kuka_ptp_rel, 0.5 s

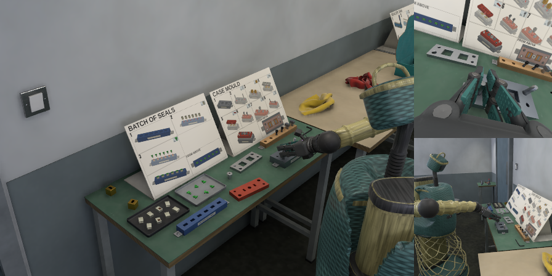R joints 107 24 76 130 36 55 87, 605 202 72, 60 61 -52, 71 -70 0, 10. Torso joints 432. Base. Camera -988 534 1058, 86 0 -50, 0 -100 0

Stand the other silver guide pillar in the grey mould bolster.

PTP_REL {A1 -0.69, A2 -0.07, A3 -0.34, A4 -0.07, A5 -1.04, A6 0.06, A7 0.23}
GRIP(0.4)
